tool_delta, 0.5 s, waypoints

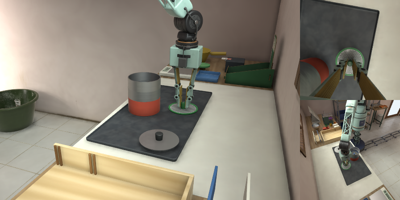R 148 457 1069, 0 100 0, 94 0 -35, 20. Base. Camera 487, 0 39 92, 100 -1 0

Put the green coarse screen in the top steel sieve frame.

R499497448500500500480 B500500500
